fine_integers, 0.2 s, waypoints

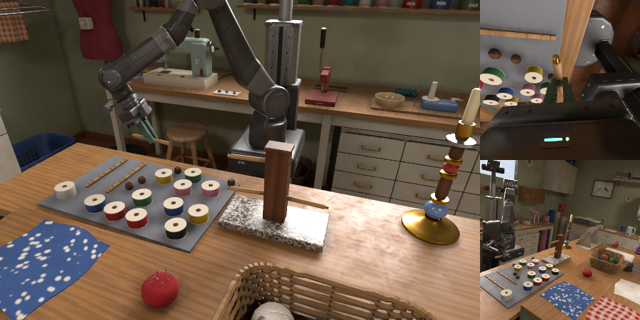R 368 -319 115, -12 42 -90, -99 -13 6, 10. Base. Camera 1212 254 570, -84 -27 -48, -31 95 0
36822,-31879,11501,-21266,18897,5469,1029,0,0,0

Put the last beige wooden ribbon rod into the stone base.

36456,-27567,14155,-24313,17818,5217,29,-3,-1,-1
